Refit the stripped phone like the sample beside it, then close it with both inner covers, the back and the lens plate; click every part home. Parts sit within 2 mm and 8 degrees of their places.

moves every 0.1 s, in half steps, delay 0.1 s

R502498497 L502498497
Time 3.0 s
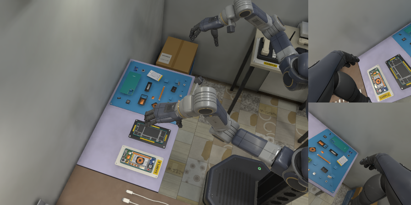C557 R567724482500600500403500524096t515488623i521606624m504606625r487607622l472604602e650718504 L520720374500600500597500475096t515512623i521394624m504394625r488393622l472396602e580735375

Rm500498500
Ri498500500m500481499r500489501l500498501
Ri496500500m500456485r500458494l502476507
Ri495500500m502445462r502437467l506446496
Rm502459456r503450448l507439468
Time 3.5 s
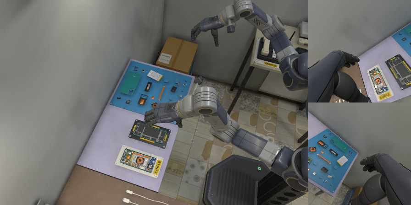C557 R567724482500600500403500524091t515488623i519605624m504584623r487590622l472597606e650718504 L520720374500600500597500475096t515512623i521394624m504394625r488393622l472396602e580735375

Ri498500500m502483469r502477457l505462455
Rl501489465
Rm500499494l500500486
Rm500500496r500500498l500502495
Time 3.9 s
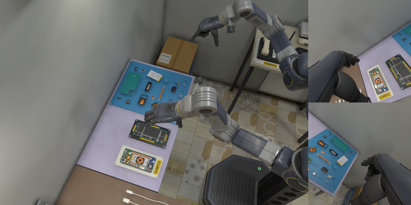C557 R567724482500600500403500524071t515488623i516605624m506544579r490539571l479538566e650718504 L520720374500600500597500475096t515512623i521394624m504394625r488393622l472396602e580735375

R501492498r500500498l500501497 L501494498
R501478498r500500498e497482500 L501480498e500482500
R502464497r500500498e497466500 L502464497e500466500
R504454495l501500499e497458500 L504454495e498456499
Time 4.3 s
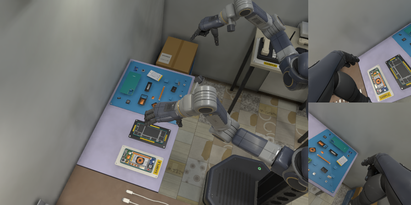C557 R567723482500600500403500525072t515488623i515605624m506544575r490539569l478539561e649716504 L520719374500600500597500475096t515512623i521394624m504394625r488393622l472396602e580733375

R502454497e496458499 L504454495e498456499
R500460497r500501499e497460500 L502460497e500462500
R500474497e500472500 L501476498e503474500
R502490497r500501499
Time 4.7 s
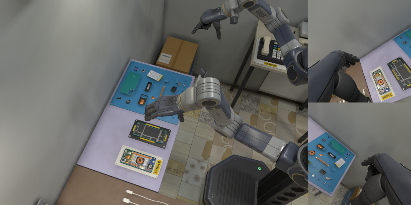C557 R567712482500600500403500524072t515488623i515605624m506544575r490539567l479539560e649707504 L520708374500600500597500475096t515512623i521394624m504394625r488393622l472396602e580723375

hold
hold
hold
hold
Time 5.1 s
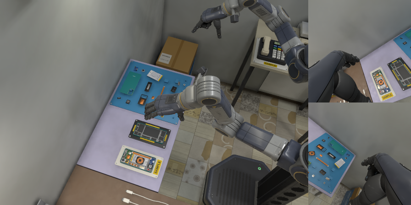C557 R567711482500600500403500524072t515488623i515605624m506544575r490540566l479539560e650706504 L520708374500600500597500475096t515512623i521394624m504394625r488393622l472396602e580722375

L501498496
L499494494502500501500
L494488488504498505500
L489482482503496510500e484502481
L483474475505496514500e477504471
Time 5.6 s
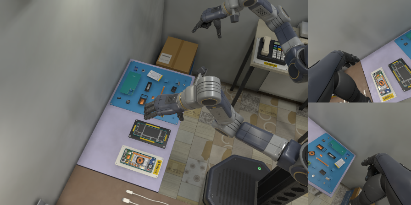C557 R567711482500600500403500524072t515488623i515606624m506544575r490540566l479539560e650706504 L520707374499600500597501476096t515512623i521394624m504394625r488393622l472396602e580722375

L481464468507494518500e475500467
L479456462507494520500e473496463
L477450458508494523500e470500453
L477442453510494527500e467500443
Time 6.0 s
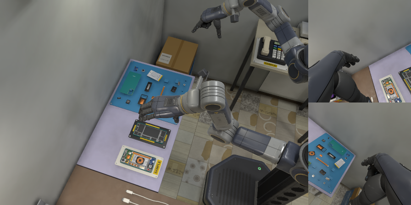C557 R567711482500600500403500524072t515488623i515606624m506544575r490540566l479539560e650706504 L514699367486599505597515480096t515512623i521394624m504394625r488393622l472396602e574722368

L480438450507494530500e466498432
L484434448506496532500e468500426
L491434448506498532500e471498419
L495436449505498531500e475500409
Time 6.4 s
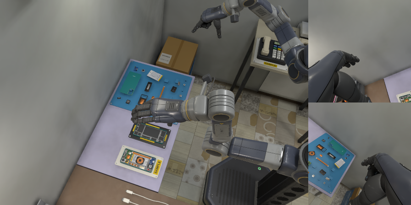C557 R567711482500600500403500524072t515488623i515606624m506544575r490540566l479539560e650706504 L508685357464593509592537485096t515512623i521394624m504394625r488393622l472396602e567721353

L501440448500500530500e480498403
L507450450494502528500e487498400
L509460452492502524500e495498389
L510470453490502520500e504498384
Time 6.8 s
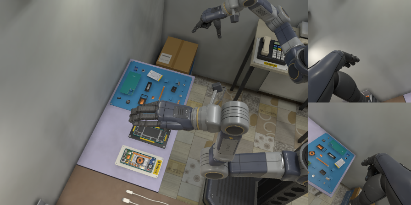C557 R567711482500600500403500524072t515488623i515605624m506544575r490540566l479539560e650706504 L507672347444582508581557485096t515512623i521394624m504394625r488393622l472396602e562720332

L513484455488502516500e513498388
L514498458484504511500e523498392
L514510461484504505500e533498392
L516524462486504502500e545498389
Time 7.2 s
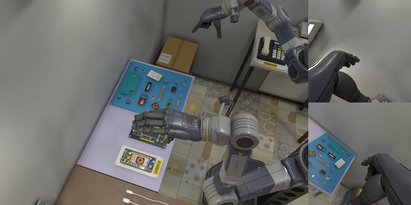C557 R567711482500600500403500524072t515488623i515606624m506544575r490540566l479539560e650706504 L509668337434575501573565477096t515512623i521394624m504394625r488393622l472396602e565719306

L517538460487504498500e554500393
L518548459489504492500e559494407
L520554460492504487500e564496413
L521562461495504484500e571492421
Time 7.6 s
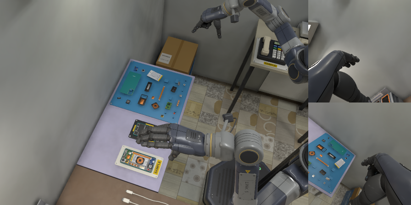C557 R567711482500600500403500524072t515488623i515606624m506544575r490540566l479539560e650706504 L512676328435576494573560469096t515512623i521394624m504394625r488393622l472396602e576719283

L524568461497504480500e576492427
L530570460501502478500e578496436
L533570462504500478500e574494448
L533566465507498478500e573492455
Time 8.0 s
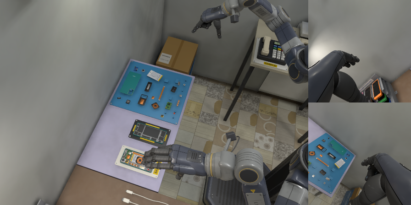C557 R567711482500600500403500524072t515488623i515606624m506544575r490540566l479539560e650706504 L518692319447584494580548466096t515512623i521394624m504394625r488393622l472396602e593717267

L535564466508498479500e568496466
L535558469510498480500e567498470
L535552473510496480500e561492475
L534546478510496483500e553494482
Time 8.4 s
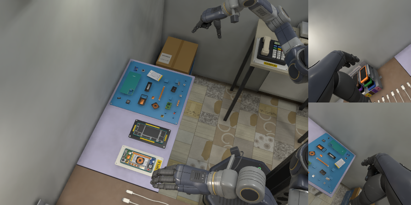C557 R567711482500600500403500524072t515488623i515605624m506544575r490540566l479539560e650706504 L525705313459591498587538469096t515512623i521394624m504394625r488393622l472396602e610717258

L530538483508496486500e545496486
L525530486508496489500e537496490
L520522490507498490500e528500493
L515516494505498494500e518500496
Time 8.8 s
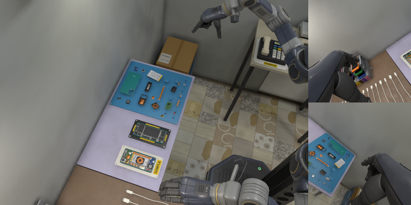C557 R567711482500600500403500524072t515488623i515606624m506544575r490540566l479539560e649706504 L532715309471596503592529474096t515512623i521394624m504394625r488393622l472396602e620715255

L509508494e508500499
L504502498501500498500e503496500
Le500494500
L503498500
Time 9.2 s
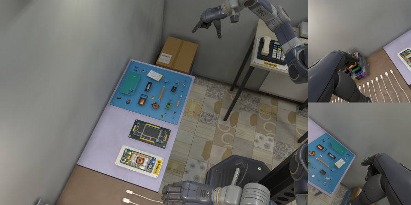C557 R567711482500600500403500524072t515488623i515606624m506544575r490540566l479539560e649706504 L534718307475597506594526476096t515512623i521394624m504394625r488393622l472396602e623715254

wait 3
L503498500
hold
L506498499
hold
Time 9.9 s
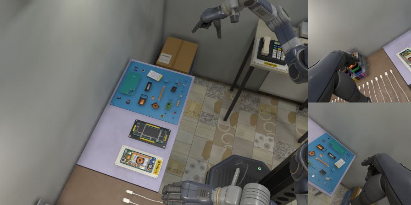C557 R567711482500600500403500524072t515488623i515606624m506544575r490540566l479539560e649706504 L534718307475597506594526476096t515512623i521394624m504394625r488393622l472396602e624715254

L503498500
hold
B502502498
B510507492
B522514482
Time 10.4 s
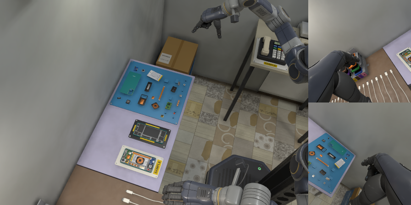C557 R567711482500600500403500525072t515488623i515606624m506544575r490540566l479539560e649706503 L534718307475597506594526476096t515512623i521394624m504394625r488393622l472396602e623715254

B534520473
B543526467
B548529463
B550530460
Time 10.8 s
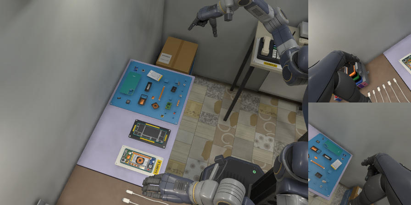C557 R561711485500600500405500532072t515488623i515605624m506544575r490540566l479539560e644706500 L515717313475597508591526469096t515512623i521394624m504394625r488393622l472396602e599715253

B549529461
B544527464
B537522470
B527516478
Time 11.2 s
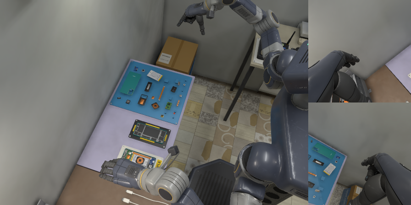C557 R549711490500600500410500543072t515488623i515606624m506544575r490540566l479539560e635706495 L483718325477597511587525458096t515512623i521394624m504394625r488393622l472396602e561715255

B516510488
hold
hold
hold
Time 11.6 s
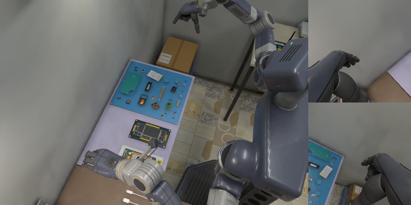C557 R545711492500600500412500547072t515488623i515606624m506544575r490540566l479539560e632706494 L472718330478597512585525454096t515512623i521394624m504394625r488393622l472396602e547715257

hold
hold
hold
hold
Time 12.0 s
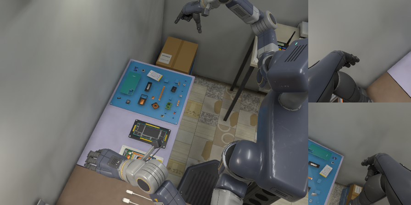C557 R547711492500600500412500547072t515488623i515605624m506544575r490540566l479539560e631706494 L473718330477597512585526454096t515512623i521394624m504394625r488393622l472396602e547715257

hold
hold
hold
R500512493499492502500t500506502i500494502
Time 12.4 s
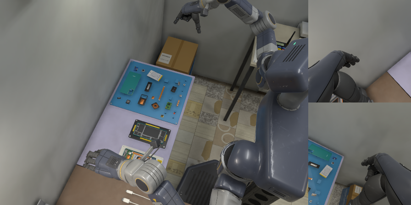C557 R546711492500600500412500547072t515488623i515605624m506544575r490540566l479539560e631706494 L473718330477597512585526454096t515512623i521394624m504394625r488393622l472396602e547715257

R499526484497484500500t500512501i500489501
R501540476496474502500i500488501
R503552470496466502500t500510499i500489496
R503562465494462501500t500509495i500488489
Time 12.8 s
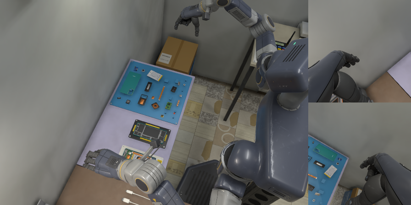C557 R546716489499600498407500536055t515498625i516594626m506544575r490540566l479539560e632712493 L473718330477597512585526454096t515512623i521394624m504394625r488393622l472396602e547715257

R500566460493458502500t500511489i500487483e511562488
R500566460493456502500t501512484i501489487
R499566462493456500500t501510487i501497493
R499568462493458500500t500505492i500498498
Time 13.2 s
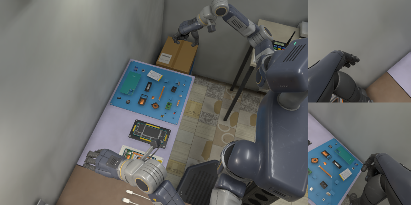C557 R546731480500600493400500505033t516512614i516577609m506544575r490540566l479539560e634725491 L473718330477597512585526454096t515512623i521394624m504394625r488393622l472396602e547715257

R500568460493458500500t499499500i500498499
R500566460493456500500t500501499i500499500
R500566460494456498500e486536485
R500568460494458498500e485530486
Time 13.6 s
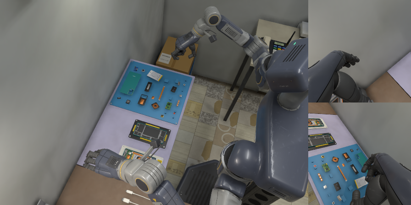C557 R545746472503599488404500472028t516516608i516575607m506544575r490540566l479539560e632737487 L473718330477597512585526454096t515512623i521394624m504394625r488393622l472396602e547715257

R498568459492458497500e482528487
R498568459494456495500
R500566460495456496500
R500566460495458496500
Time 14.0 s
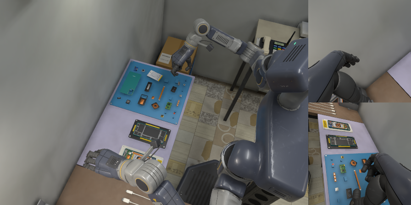C557 R545762462511598486419500442026t516518606i516576608m506544575r490540566l479539560e628744484 L473718330477597512585526454096t515512623i521394624m504394625r488393622l472396602e547715257

R500566460495458496500
R498568459496456495500
R498566459496456495500
R499560462496462495500e460504493
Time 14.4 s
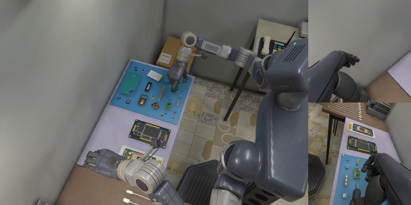C557 R545777453519597487443500418026t516518606i516576608m506544575r490540566l479539560e621748481 L473718330477597512585526454096t515512623i521394624m504394625r488393622l472396602e547715257

R501554468498466496500
R502540477500474497500
R502526484500484497500
R502512491500492500500
